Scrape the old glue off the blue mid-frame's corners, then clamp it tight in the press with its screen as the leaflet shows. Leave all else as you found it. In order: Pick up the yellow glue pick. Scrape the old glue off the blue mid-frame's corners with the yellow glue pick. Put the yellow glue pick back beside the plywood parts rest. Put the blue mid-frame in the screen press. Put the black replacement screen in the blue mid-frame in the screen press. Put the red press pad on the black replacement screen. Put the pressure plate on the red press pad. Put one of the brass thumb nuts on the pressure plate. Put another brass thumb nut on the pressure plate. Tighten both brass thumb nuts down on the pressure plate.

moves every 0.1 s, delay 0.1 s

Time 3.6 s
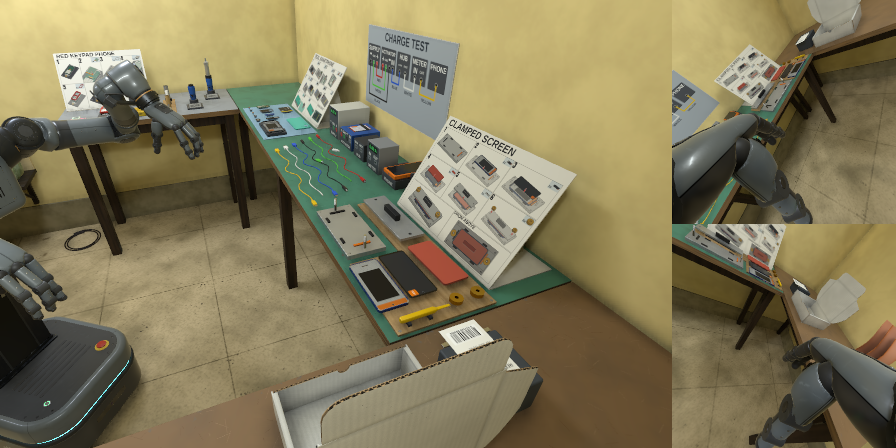C533 R362617372501600500597499475096t517487622i529606624m506607625r482607621e272618339 L384604504500600500403500524096t517513622i529394623m506393625r482393621e315608568

hold
R500497500 L500497500
R500490500e500491500 L500490500e500491500
R500482500e499482500 L500482500e500482500
R499479500e499478500 L499479500e499478501
R499483500e499482500 L499483500e499482501
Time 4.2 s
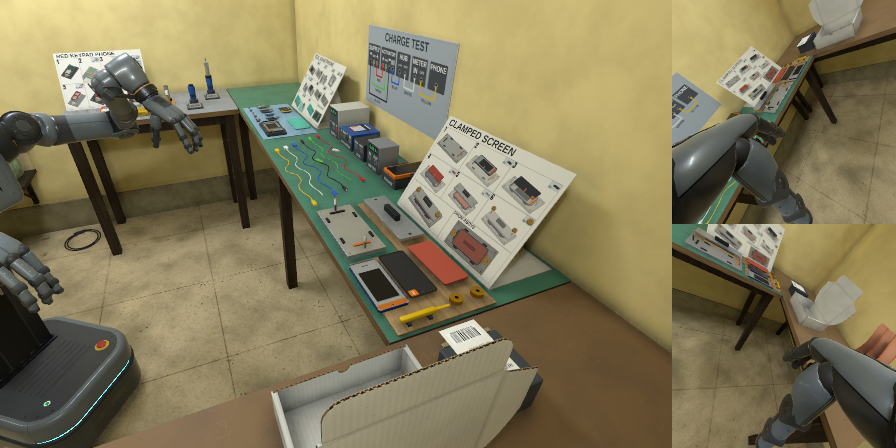C533 R363612372501600500597499475096t517487622i529606624m506607625r482607621e273614340 L384598504500600500403500524096t517513622i529394623m506393625r482393621e315604568

R500491500e499490500 L500491500
hold
hold
hold
hold
hold
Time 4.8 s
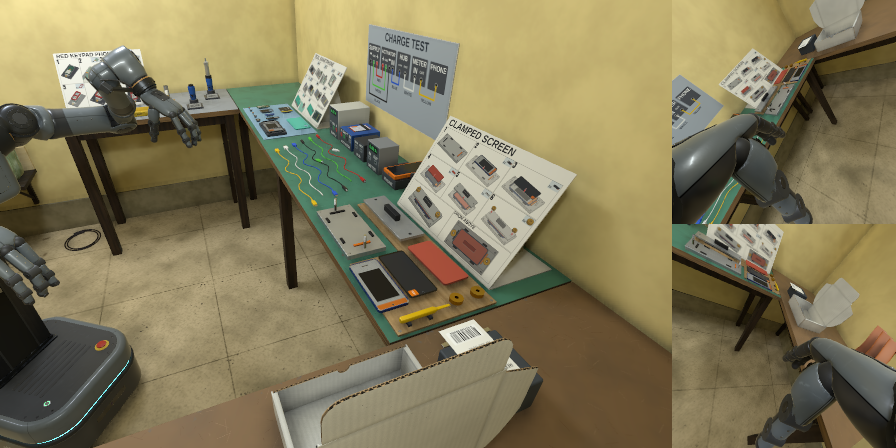C533 R362609372501600500597499475096t517487622i529606623m506607625r482607621e272609340 L384595504500600500403500524096t517513622i529394623m506393625r482393621e315599568

R500499503
R501497510501502501500e505493499
R501495519502504502500e510485499
R501493526502505502500e513478499
R500493530501507502500e516472500
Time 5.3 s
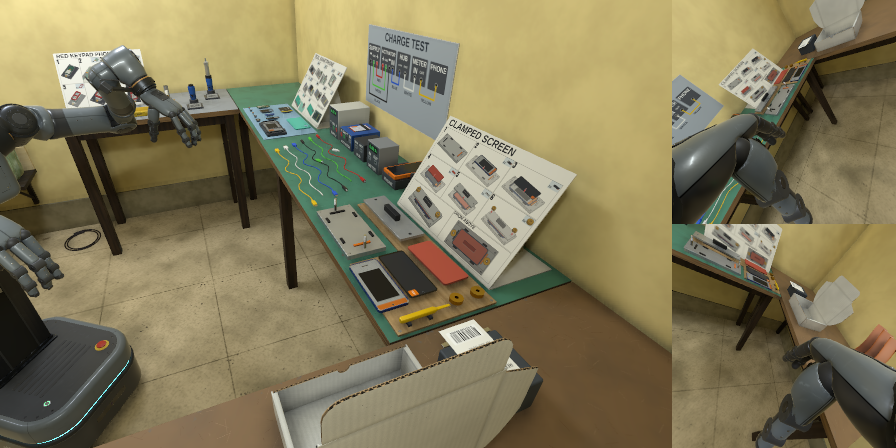C533 R363607378499600502596502472096t517487622i529606623m506607625r482607621e275606339 L384595504500600500403500524096t517513622i529394623m506393625r482393621e315599568

R498494530501510503500e517468501
R495495528501513503500e514464501
R493495523500516502500e512462502
R492495516499518501500e509460503 Le500500500
R491496509498520500500e505460503
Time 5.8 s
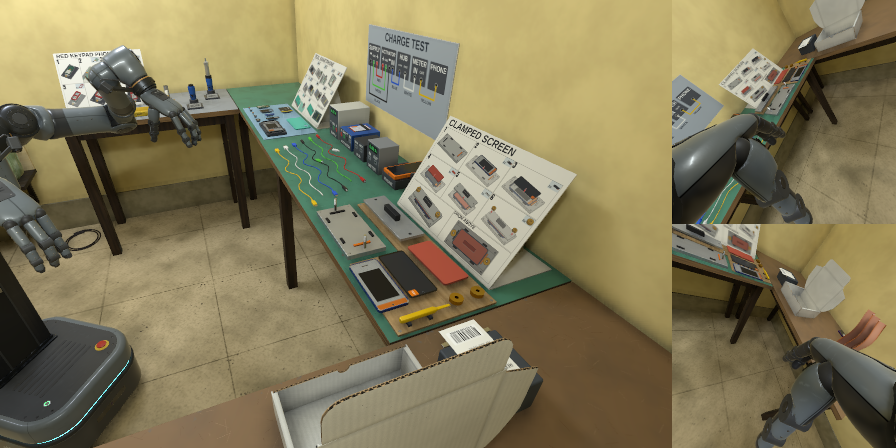C533 R360605392495600504586506450096t517487622i529606623m506607625r482607621e283588340 L384595504500600500403500524096t517513622i529394623m506393625r482393621e315599568

R491496503498520499500e502462504
R491496498497519498500e500468504
R492496495497517498500e498473503
R494497495498514498500e498479503
R496497496499510498500e497486501
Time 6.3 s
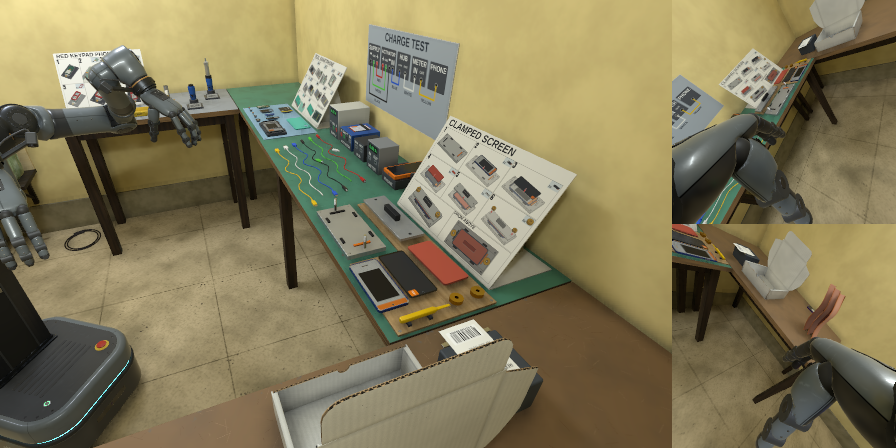C533 R356603393498600501566502425096t517487622i529606623m506607625r482607621e284570342 L384595504500600500403500524096t517513622i529394623m506393625r482393621e315599568

R498498498499505499500e499493501
R499499499
R500500500500500500500
R500500500
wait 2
L500500496
L500500488500501500500
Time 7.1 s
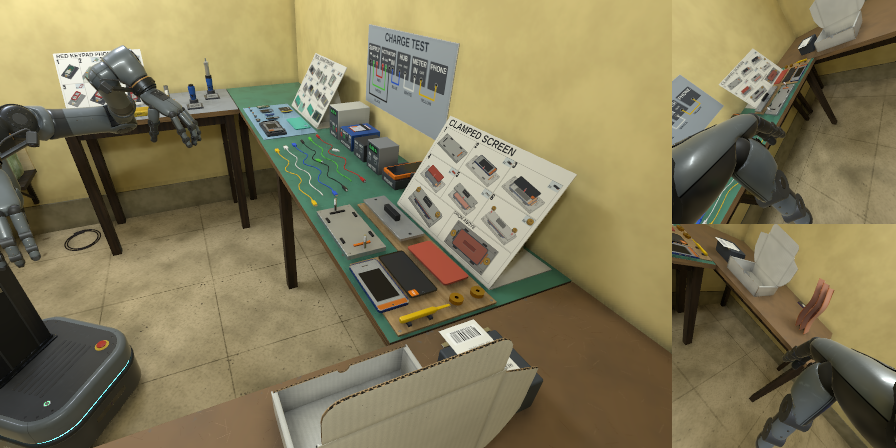C533 R355602391500600500559500419096t517487622i529606623m506607625r482607621e283566342 L384595504500600500403500524096t517513622i529394623m506393625r482393621e315599568

L499500478e508492496
L498500470499502499500e510487494
L496501464499502499500e513485491
L494502460499502499500e514482490
L492504458e513478491
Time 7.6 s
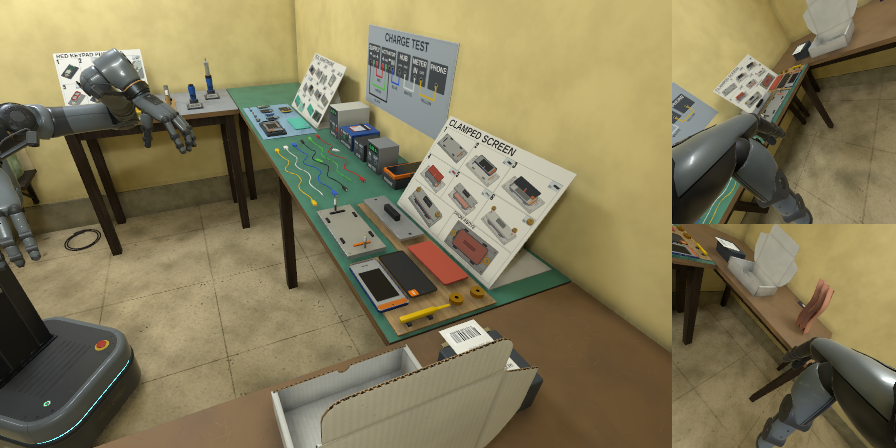C533 R355602391500600500559500419096t517487622i529606623m506607625r482607621e283566342 L384595493500600499403500526096t517513622i529394623m506393625r482393621e320594565

L491506459499501500500e513475490
Re500501500 L490507464e511476490
L490508469500500500500e508475491
L491508475500499500500e506476492
L492508481500498500500e504479493
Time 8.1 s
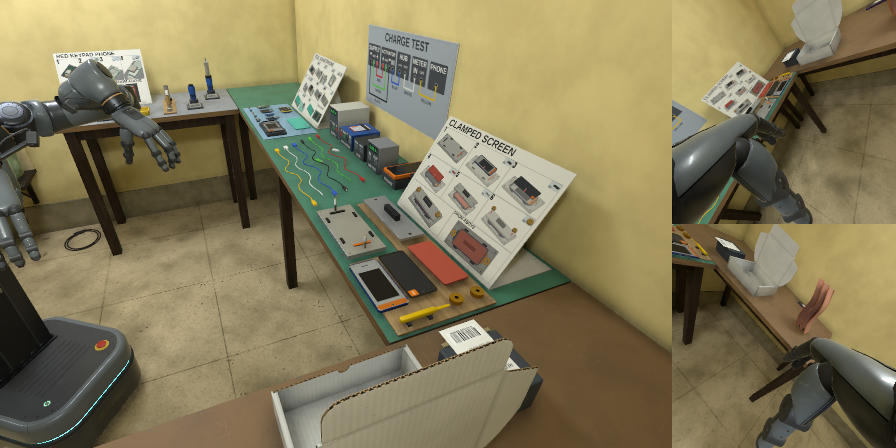C533 R355602391500600500559500419096t517487622i529606623m506607625r482607621e283566342 L379598471500600500404500528096t517513622i529394623m506393625r482393621e326581560

L494507486500498500500e502481495
L495506490499498500500e500486498
L497504494e500492498
L498502498e499496500
L499500500500500500500
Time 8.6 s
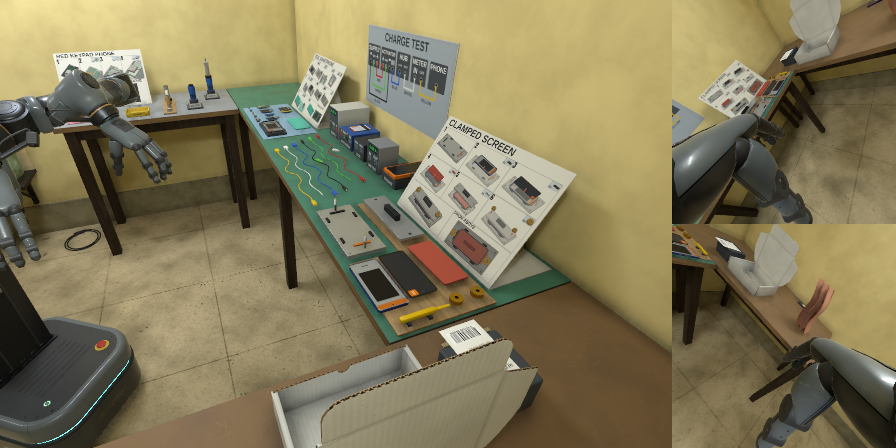C533 R355602391500600500559500419096t517487622i529606623m506607625r482607621e283566342 L376602464500600500403500524096t517513622i529394623m506393625r482393621e328573557

L500500500
hold
hold
B501500496
B503500482
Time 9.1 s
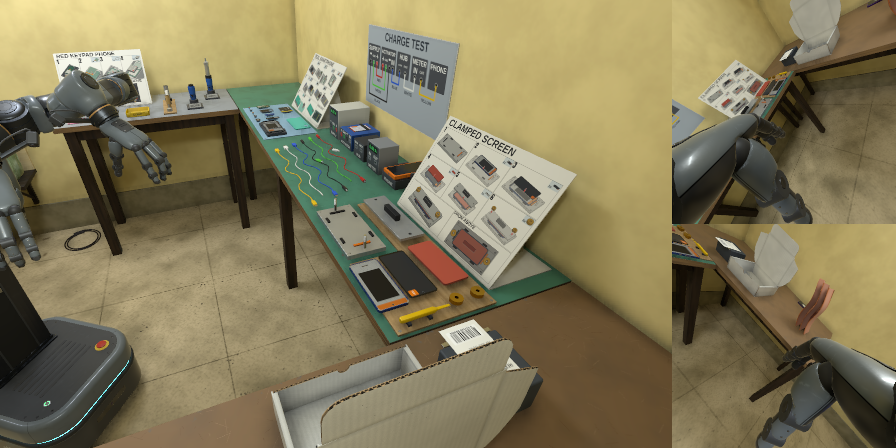C533 R355602391500600500559500419096t517487622i529606623m506607625r482607621e283566342 L376602463500600500403500524096t517513622i529394623m506393625r482393621e328572557

R500500499 B506500464
L500500498 B508500450
R499501497 L500500496 B508500448
B507500457
R499499501 B504500476
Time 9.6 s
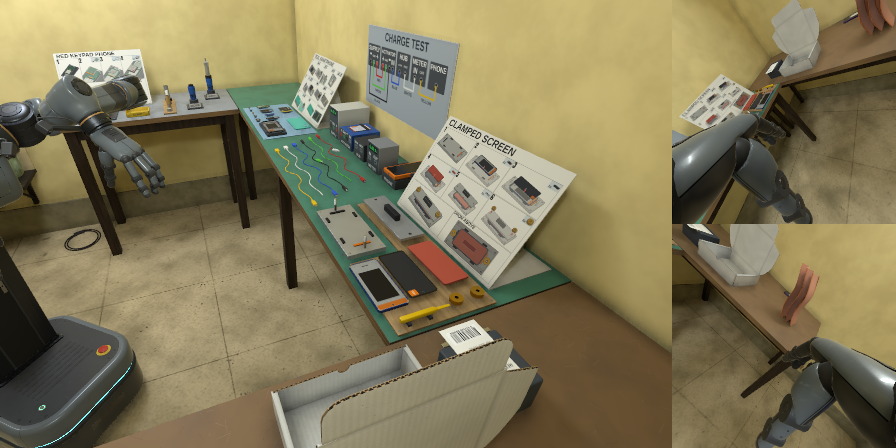C533 R348602376500600500548500412096t517487622i529606623m506607625r482607621e270566337 L378602445500600500407500537096t517513622i529394623m506393625r482393621e342573544

L500499503 B503500495
R501499503 L500500504 B508500503
B517500503
B526500500
B534500499
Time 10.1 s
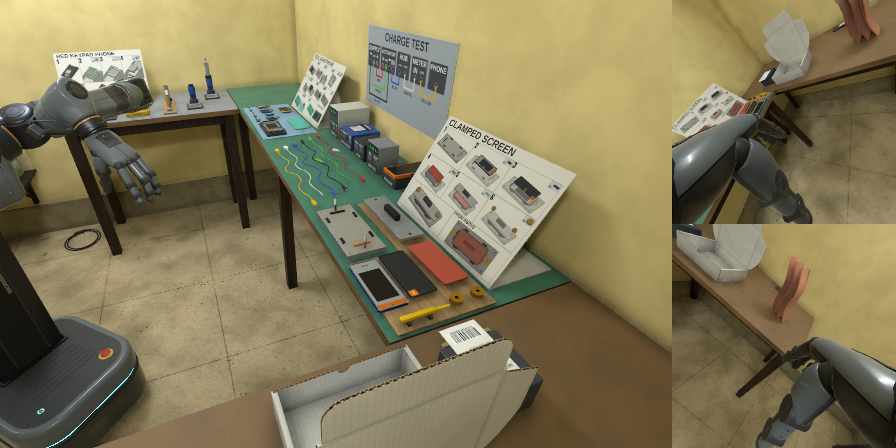C533 R348601371500600500544500410096t517487622i529606623m506607625r482607621e269566334 L381602438501600500408501540096t517513622i529394623m506393625r482393621e350572538

B541500499
L501500500 B547500498
B554500498
B559500498
B564500499
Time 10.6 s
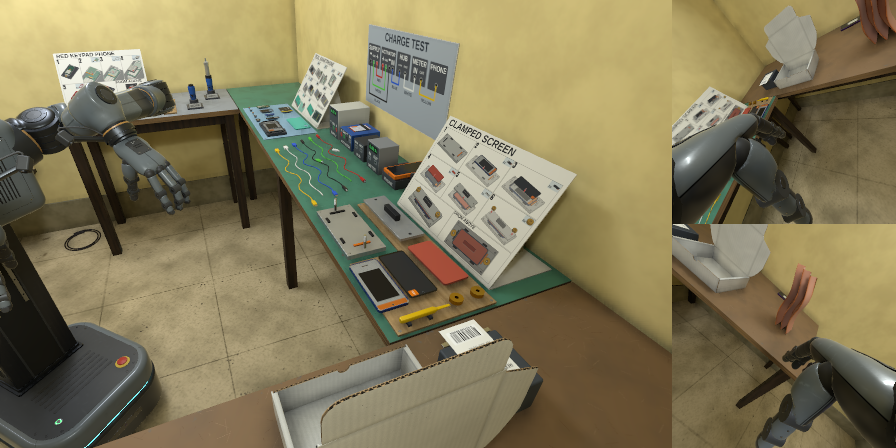C533 R369602361500600500544500410096t517487622i529606623m506607625r482607621e290566325 L402602428500600500409500541096t517513622i529394623m506393625r482393621e371572528

B567500499
B570500499
B571500498
B572500498
L500500500 B571500498
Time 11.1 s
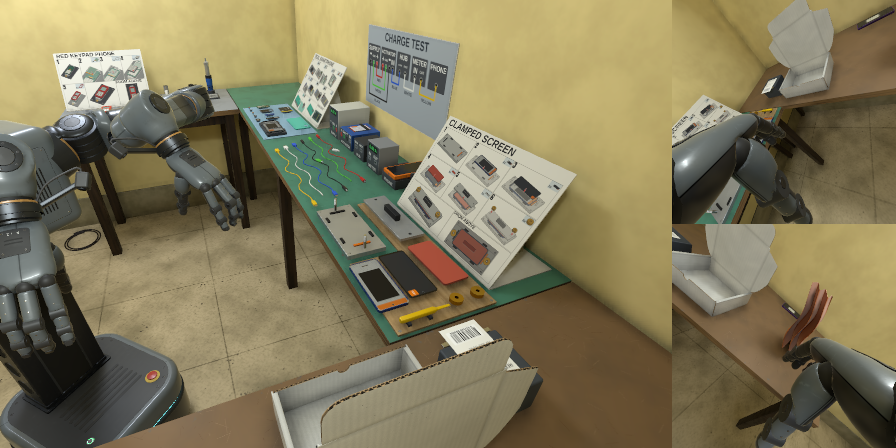C533 R402602346500600500544500410096t517487622i529606623m506607625r482607621e323566310 L435602413500600500409500541096t517513622i529394623m506393625r482393621e404572513

B569500499
B566500499
B562500499
B558500499
B553500499
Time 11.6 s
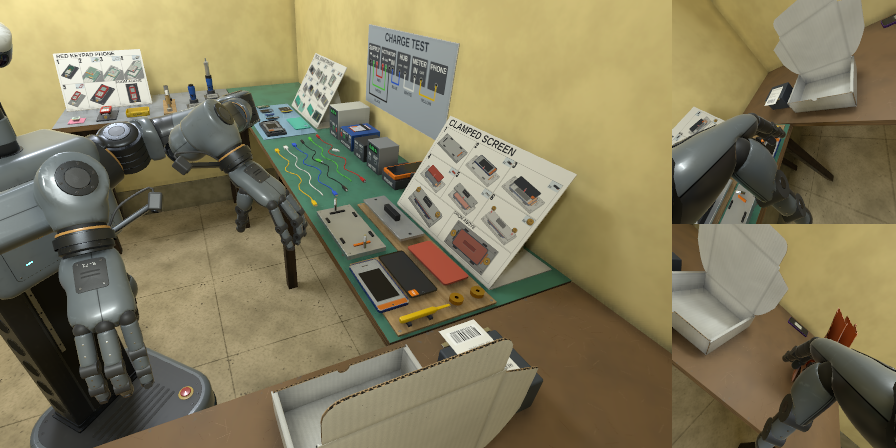C533 R435602330500600500543500410096t517487622i529606623m506607625r482607621e355566295 L469602397500600500409500541096t517513622i529394623m506393625r482393621e438572498

B546500499
B539500499
B531500499
B523500500
B515500500
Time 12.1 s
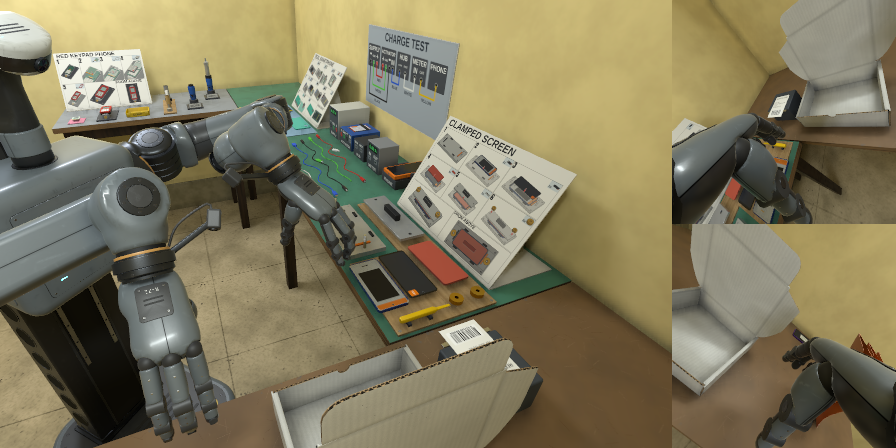C533 R457602320500600500543500410096t517487622i529606623m506607625r482607621e376566285 L490602387500600500409500542096t517513622i529394623m506393625r482393621e460572488

hold
B502500505
B502500516
B504500529
R502501501 L502501501 B506500540
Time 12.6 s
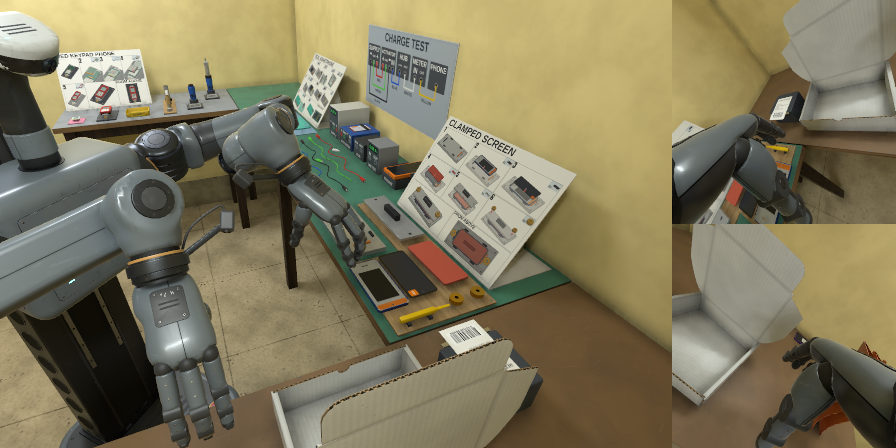C533 R460602319500600500543500410096t517487622i529606623m506607625r482607621e382566284 L493602386500600500409500541096t517513622i529394623m506393625r482393621e462572488

L502501502 B509500550
R501500501 B510500558
R501500501 B511500566
B512500571
L500500501 B513501577
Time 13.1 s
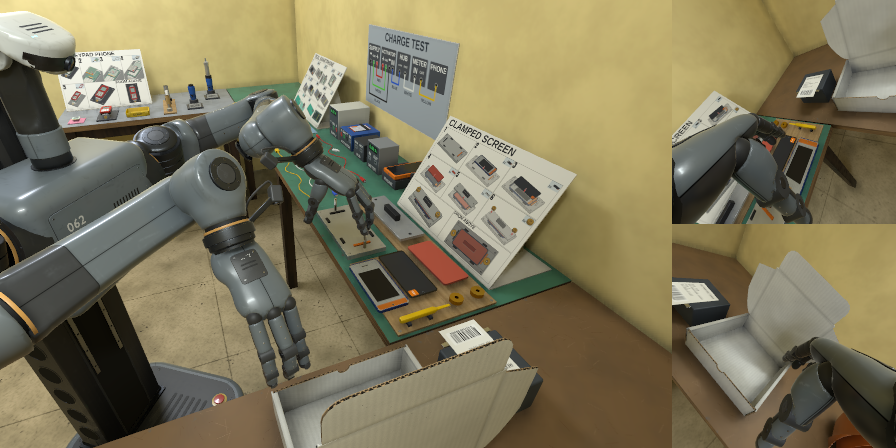C533 R481602339500600500560500420096t517487622i529606623m506607625r482607621e410566289 L500602412500600500403500522096t517513622i529394623m506393625r482393621e450572505

B514501580
R500499501 L499500501500499500500 B514501581
L499500501 B514501579
L499499500500500500500 B513501578
L500499500 B512501573
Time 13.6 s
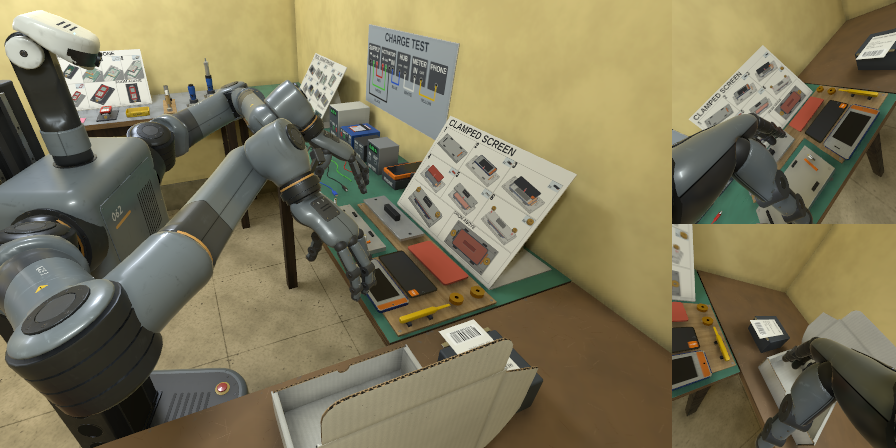C533 R503602376500600500581500441096t517487622i529606623m506607625r482607621e449566307 L500602451500600500400500493096t517513622i529394623m506393625r482393621e425572525

B511501567
B510501559
R499500499 B509500550
L500500498 B507500540
R500500498 B505500529
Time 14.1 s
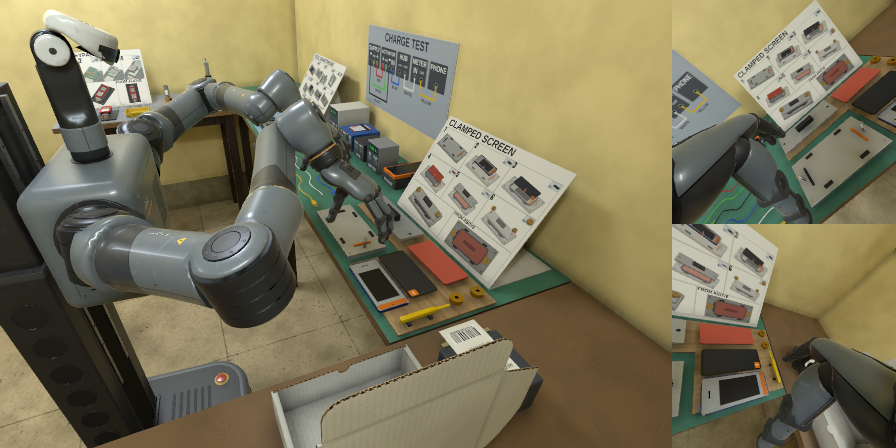C533 R512602407500600500592500460096t517487622i529606623m506607625r482607621e477566330 L493602480500600500404500471096t517513622i529394623m506393625r482393621e401572536

B503500518
hold
R500500498 L500499498
hold
hold
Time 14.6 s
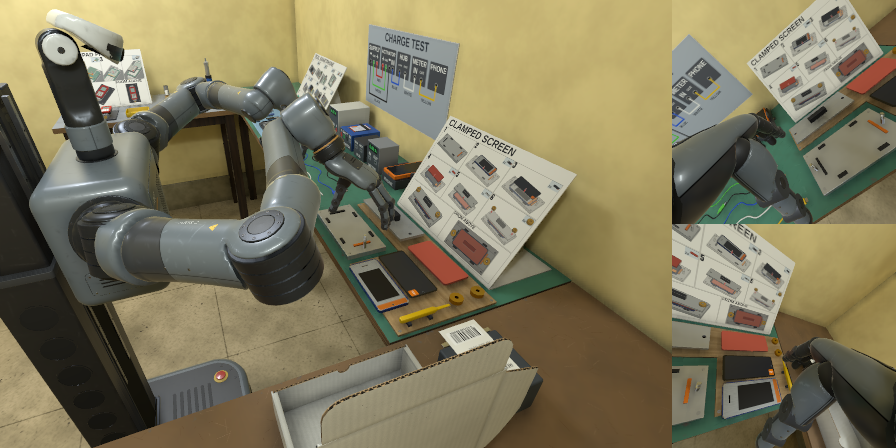C533 R513602418500600500595500467096t517487622i529606623m506607625r482607621e482566336 L489602489500600500407500464096t517513622i529394623m506393625r482393621e396572537

hold
hold
Lt507496502i500497499m500499500
Lt537474501i501488494m500491498r500496499
Lt558443488i503473483m500475493r499487495
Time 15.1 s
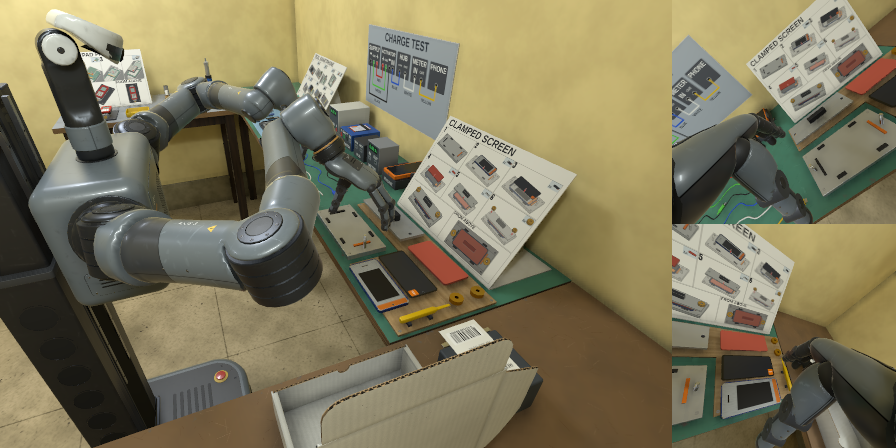C533 R513602417500600500594500467096t517487622i529606623m506607625r482607621e482566336 L489602488500600500407500464096t518512622i529393623m506393625r482393621e396572537

Lt551419467i504468476m500462483r497473485
Lt511412454i503476481m500470484r497470480
Lt483435463m500481485
Li501495495m500491491
Li500500499r499495495
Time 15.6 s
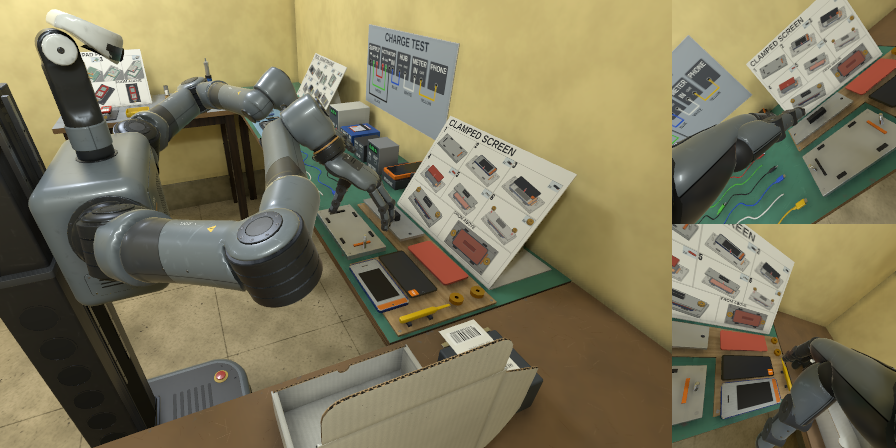C533 R513602417500600500594500467096t517487622i529606623m506607625r482607621e482566336 L489602488500600500407500464036t573409580i533361602m506352607r479360602e396572537

Lt494496498i500500499r500497497
Li500498497
Rr501490501 Lt499499500i500496496
Rr504458495 Lt499500500
Rr505437468
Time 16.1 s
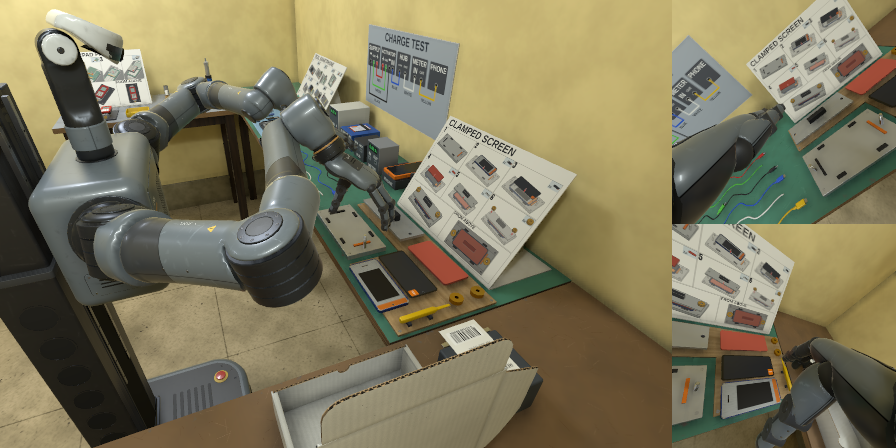C533 R513602417500600500594500467096t517487622i529606623m506607625r482605621e482566336 L489602488500600500407500464028t559397574i533358598m506347602r478356597e396572537

Rr504448449 Lt497499500
Rr501477454 Lt495498500i500501501
Rr500496476 Lt498499500i500500499
Lt501500500i500500499
Rr500500497
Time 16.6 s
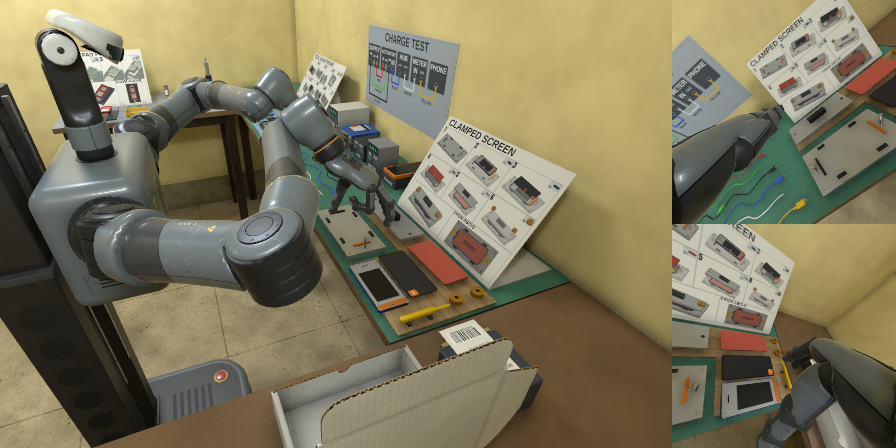C533 R513602417500600500594500467096t517487622i529606623m506607625r487540570e482566336 L489602488500600500407500464027t556396574i533358597m506347602r478356597e396572537

R503501497500502500500t500506502i499494501m500494500 L501502494500500499500
R507504494500505500500t500511502i499489501m500488500e497493498 L502505485501500498500t501500500
R513507489500509500500t500512502i499489501m500488500e495487497 L503510474501500497500
R519508485500513500500t500512500i499488500m500488500e495487497 L505513465502500496500t499500500
R523510482500515500500t500509500i499488500m500488500 L506516458502500495500t497499500
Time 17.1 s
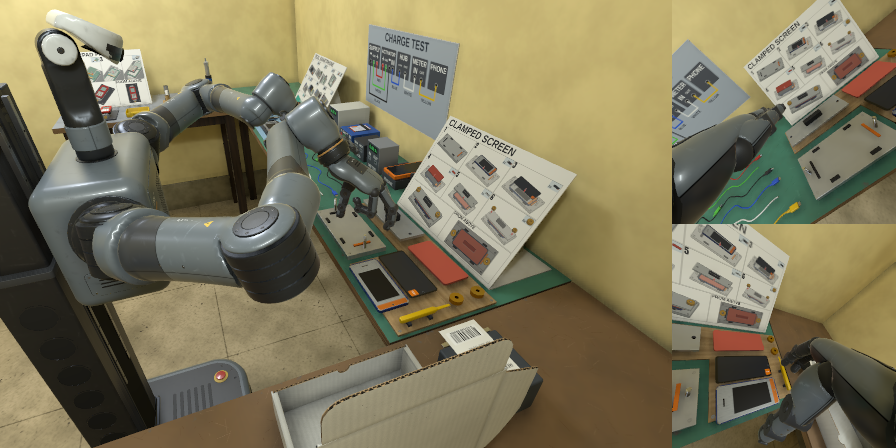C533 R516604415500600500592500461083t517497624i528595625m506597625r487540567e481564335 L490604482503600501407503464028t560397574i533358596m506347602r478356597e400574536

R525512481500517500500t500509500i499489500m500488500e500500500 L507518453502500495500
R526514479500518500500t500511500i499489500m500488500e500497502 L507519450502500495500t496499500
R526513479500518499500t500510500i499488500m500488500e500498501 L507519449502500494500t501500500
R526512479500518499500t500509500i499490500m500489500 L506519450502500494500t501500500
R525513480500518500500t500509500m500495500 L506519450502500494500
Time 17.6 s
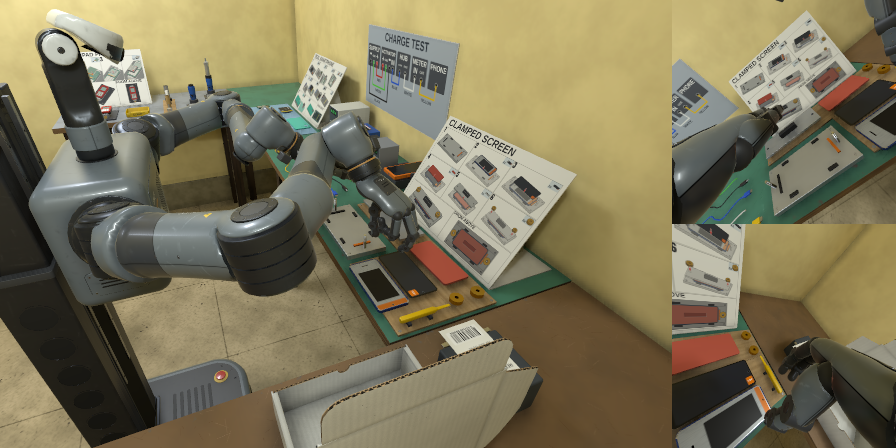C533 R530610404500600500575500434049t517513624i526577625m506578625r487540567e481562335 L494614458512599505408513464027t556396574i533357596m506347602r478356597e421580527

R526513480500518500500t500502499m500498499e504502506 L507519450502500494500e536508465
R526513479500518499500t501515497i499491498m500491498r500500498e503497508 L507519450502500494500t501501500e533506460
R524514481500517499500t500502500i500499500m500499500r500500501e504500509 L507519450502501494500e530507458
R521517483500515499500t500508499i500497499m500497500r500500499 L506519451502501494500t499500500e527509455
R517522487500511500500t499497501i500504501m500504501r500500501 L506521453502500494500t499500500e522509456
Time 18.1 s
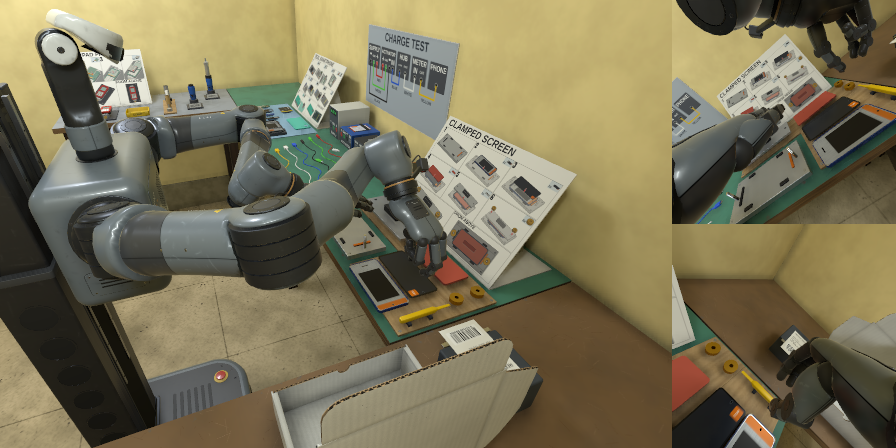C533 R544618393500600500549500413025t518526623i525567624m506568624r487540566e483563339 L498624431523597509410525464028t558397574i533357596m506347602r478356597e440585506

R511526492499507500500 L507524456502500495500e518511455
R505524496 L507526461501500496500e513510460
R501520499500501499500 L506528468500500497500
R500512500t500499500 L505530476500501498500
R500505500 L505531482
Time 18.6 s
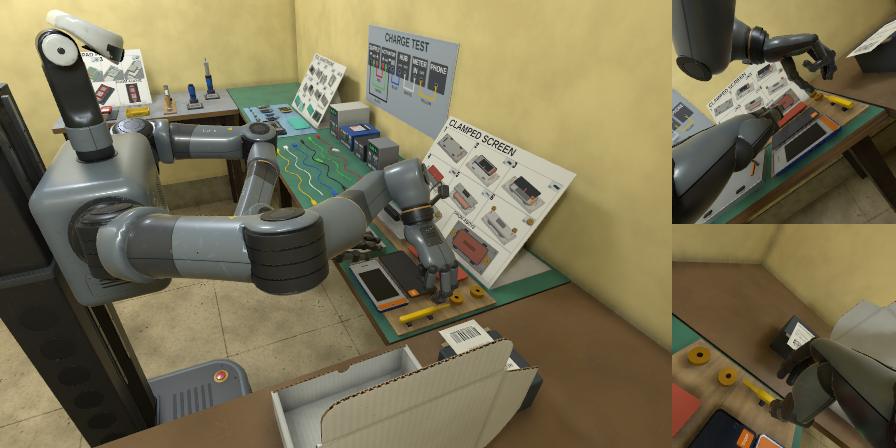C533 R549630389500600500538500408031t517523624i526571625m506571624r487540567e485568341 L502637409531594513412533465028t557397574i533357596m506347602r478356597e449591484

L504527487
L503520491
L501512495
L500505498
hold
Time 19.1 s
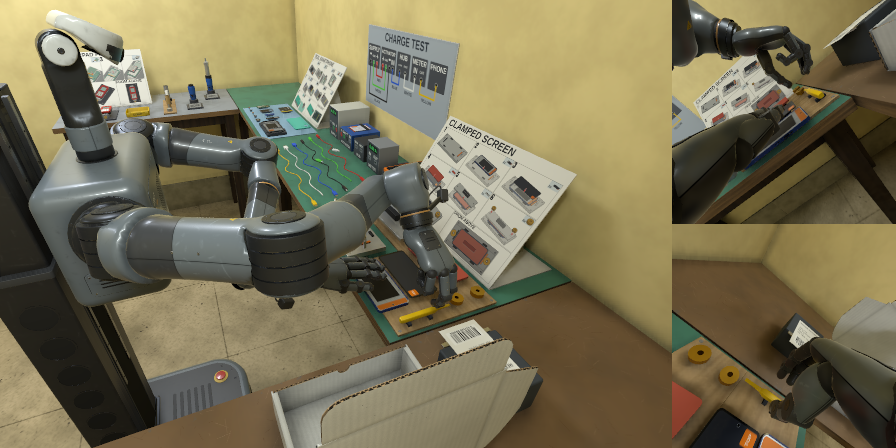C533 R549631389500600500538500408032t517523623i526571625m506571624r487540567e485569341 L504649402531594513412534466028t557397574i533357596m506347602r478356597e450597476

hold
hold
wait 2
R498509498500501500500 L500507501500499499500e500500498
R497518497 L501513501
R497520496500501501500 L501513500
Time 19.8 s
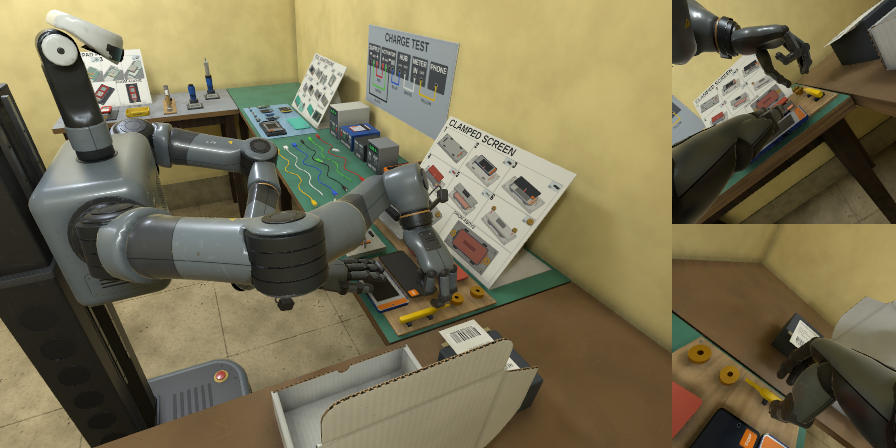C533 R549632388500600500538500407032t517523623i526571625m506571624r487540567e485569341 L504651402532594512413534465028t557397574i533357596m506347602r478356597e450597476

R498517497500501500500 L500511499
R499514499 L499509500
R499511500 L499508500
R499506500 L500508500
L500507500
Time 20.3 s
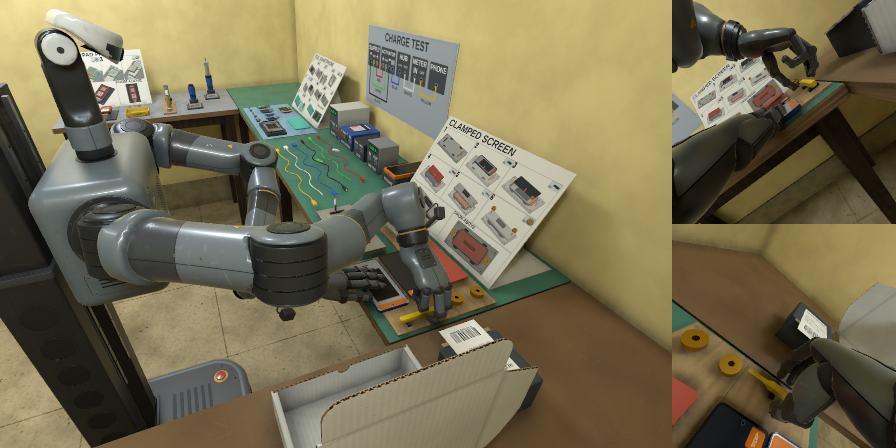C533 R548641387500600500536500407032t517523623i526571625m506571624r487540567e486573341 L504657402532594513413535465028t557397574i533357596m506347602r478356597e449600475

L500505500i500501501r500501500
Lr500501500
Li500501502m500502503r500501501
hold
Rt500503500i500496500m500497500
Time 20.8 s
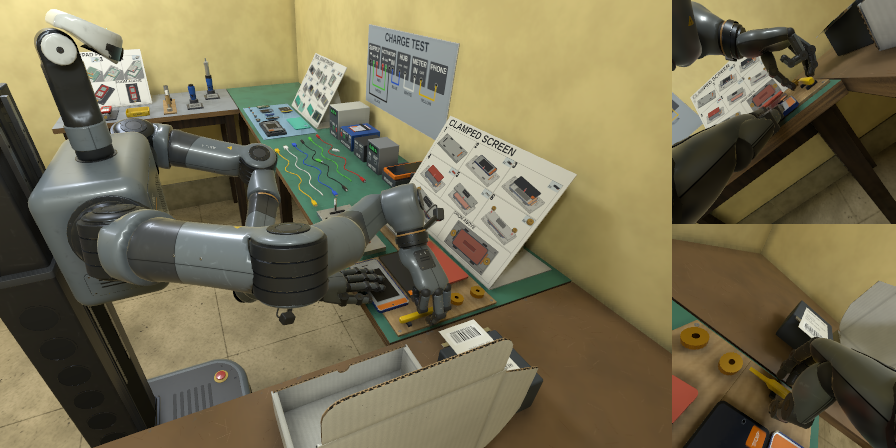C533 R547642387500600500536500407032t517523623i526571625m506571624r487540567e486573341 L504658402533593513413536465029t557397574i533357595m506346599r478355595e449600474

Rt500505500i499494500m500495500 L497502500i500502503r500502502
R501500501500501500500i499494500 L495502499i500502502r500502502
R501500500500500500500t500504500i499494500m500495500 L494502498i500501501r500502502
R500500500t500504500i499494500m500495500 L493502497i500502502r500502503
Ri499494500m500495500 L492503496
